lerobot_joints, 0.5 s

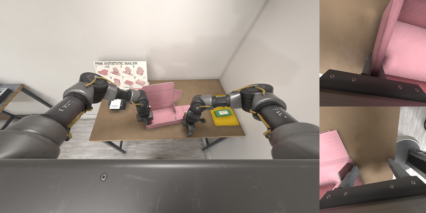R joints 66 26 -113 95 -58 -24 55, 414 -197 23, 0 0 -100, -98 -20 0, 87. L joints 71 7 -123 79 -52 -12 -5, 462 104 16, 0 1 -100, 20 -98 -1, 9. Torso joints 898. Base. Head 0 57. Camera 117 -1 780, 54 0 -84, 0 -100 0
{"right_j1.pos": 65.6, "right_j2.pos": 25.6, "right_j3.pos": -112.6, "right_j4.pos": 94.7, "right_j5.pos": -58.3, "right_j6.pos": -24.3, "right_j7.pos": 55.2, "right_grip.pos": 79, "left_j1.pos": 71.5, "left_j2.pos": 7.0, "left_j3.pos": -123.4, "left_j4.pos": 78.8, "left_j5.pos": -52.3, "left_j6.pos": -12.0, "left_j7.pos": -5.1, "left_grip.pos": 8, "t1.pos": 897.6, "forward.pos": 0.0, "left.pos": 0.0, "turn_left.pos": 0.0, "pan.pos": 0.1, "tilt.pos": 57.3}

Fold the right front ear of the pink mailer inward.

{"right_j1.pos": 66.5, "right_j2.pos": 16.3, "right_j3.pos": -110.6, "right_j4.pos": 82.3, "right_j5.pos": -60.1, "right_j6.pos": -18.7, "right_j7.pos": 53.8, "right_grip.pos": 70, "left_j1.pos": 70.7, "left_j2.pos": 6.5, "left_j3.pos": -123.8, "left_j4.pos": 77.2, "left_j5.pos": -52.2, "left_j6.pos": -11.5, "left_j7.pos": -5.6, "left_grip.pos": 0, "t1.pos": 896.7, "forward.pos": 0.0, "left.pos": 0.0, "turn_left.pos": 0.0, "pan.pos": 0.1, "tilt.pos": 57.3}
